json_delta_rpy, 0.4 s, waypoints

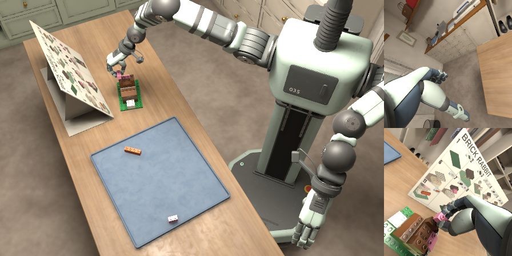R 143 -716 147, -1 1 -100, 59 -81 -1, 10, tips 13 26 104, 21 49 106, 6 49 105, -8 36 46. L 571 91 390, 0 0 -100, -100 0 0, 81, tips 13 10 103, 18 -89 104, 3 -89 105, -11 -90 102. Base. Camera 996 -12 1280, -53 -23 -82, -41 91 0

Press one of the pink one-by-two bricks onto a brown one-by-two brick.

{"right": {"position": {"x": -1.9, "y": 0.2, "z": -5.5}, "rotation": {"roll": 2.2, "pitch": 0.8, "yaw": -0.5}, "grip": 0.00, "thumb": {"thumb_x": 3.0, "thumb_y": 19.0, "thumb_z": -7.0}, "index": {"index_x": -2.4, "index_y": -10.6, "index_z": -4.0}, "middle": {"middle_x": -1.0, "middle_y": -10.6, "middle_z": -5.0}, "ring": {"ring_x": 0.0, "ring_y": -0.9, "ring_z": 0.7}}, "left": {"position": {"x": 0.0, "y": -0.1, "z": 0.1}, "rotation": {"roll": -0.1, "pitch": -0.1, "yaw": 0.0}}, "base": {"forward": -0.4, "left": -0.4, "turn_left": 0.0}}
